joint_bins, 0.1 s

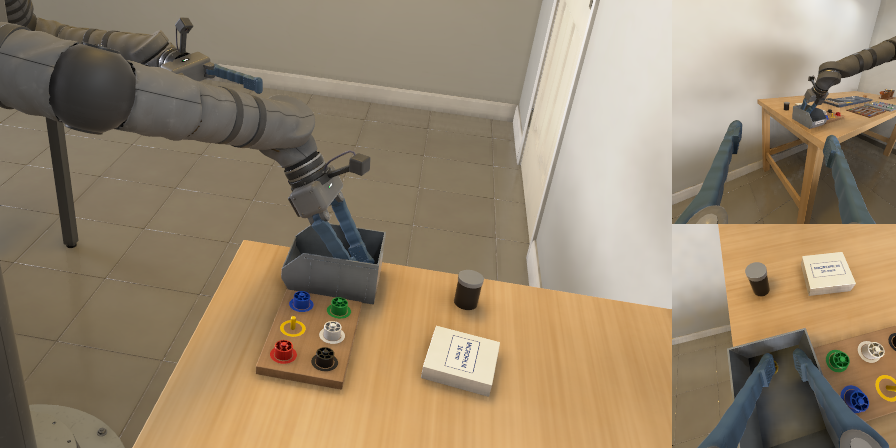R joints 86 17 -113 71 -146 75 66, 732 -142 41, 53 -22 -82, -28 -96 8, 29. L joints -24 44 6 124 118 -28 112, 474 247 154, 75 -66 -7, -66 -74 -12, 124. Camera 661 -1082 690, 3 85 -52, 100 2 8

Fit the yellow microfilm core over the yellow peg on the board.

127 134 131 133 129 117 122 61 128 128 128 128 128 128 128 255
